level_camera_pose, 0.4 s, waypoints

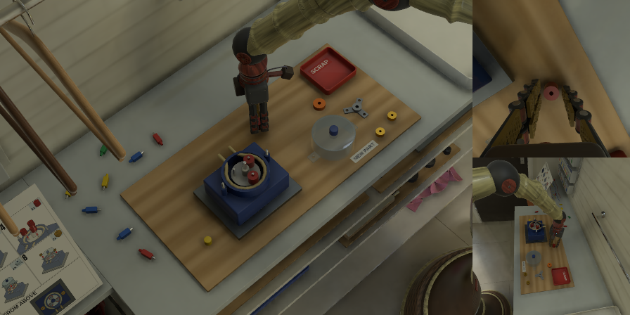R -47 1523 1090, 1 100 0, -19 0 98, 34. Camera 1563, -5 84 54, 100 7 0
R488881522501600500481500598034

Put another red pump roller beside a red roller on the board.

R488858512501600500514500599034
